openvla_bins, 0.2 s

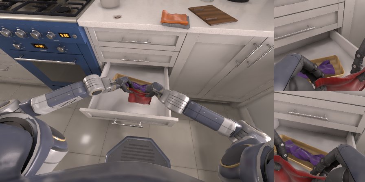R 60 17 597, -48 37 80, 24 -82 52, 0, tips 15 37 125, 25 50 125, 4 52 126, -10 43 56, -22 42 51. L -33 -2 607, 49 56 67, -23 82 -52, 0, tips 16 -41 123, 24 -54 125, 6 -53 124, -10 -43 56, -22 -42 51. Base. Head 6 57. Camera 703, 0 -54 -84

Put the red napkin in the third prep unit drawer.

128 134 130 128 128 128 0 128 128 128 128 128 128 128 128 128 128 128 128 128 128 128 128 135 130 128 128 128 0 128 128 128 128 128 128 128 128 128 128 128 128 128 128 128 128 128 128 128 128
